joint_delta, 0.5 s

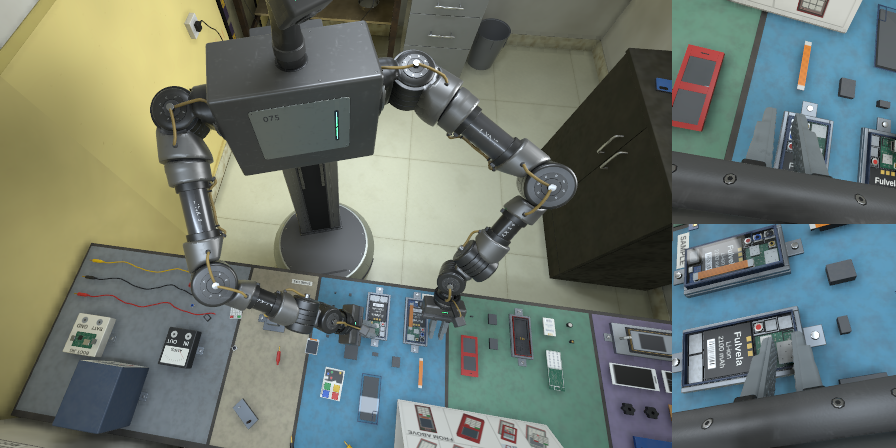R joints 64 5 -111 68 -17 -6 -107, 546 102 34, 20 64 -74, 95 -30 0, 17. L joints 77 45 -123 98 -12 -31 -72, 594 280 85, 59 -19 -79, -31 -95 0, 17. Torso joints 857. Base. Camera 644 2 1113, -40 5 -91, 17 98 -3

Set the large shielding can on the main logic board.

R499502500502501499500483 B500500500
